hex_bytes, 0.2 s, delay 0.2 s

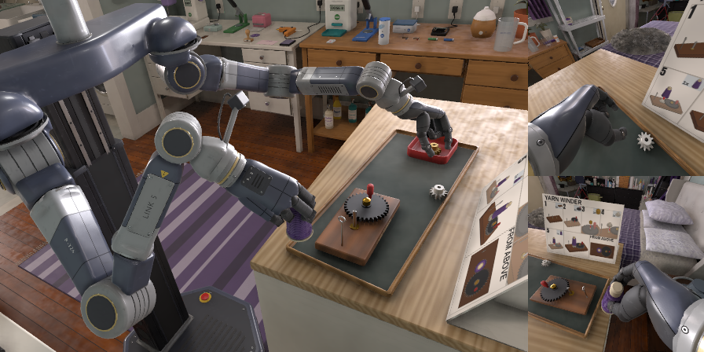R 3 449 549, 32 86 40, 78 0 -63, 28, tips 12 26 123, 24 67 126, 5 69 126, -10 43 56, -22 41 51. L 368 556 855, 23 87 -43, -88 0 -48, 23, tips 15 -20 124, 15 -74 126, 7 -43 74, -10 -40 66, -21 -39 59. Base. Camera 655, -7 57 82, 99 12 0

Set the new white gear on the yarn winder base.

800800800800800800DEF80080080080080080080080080080080080080080080081D89C92A7F87E9827C0A800800800800800800800800800800800800800800800800800800
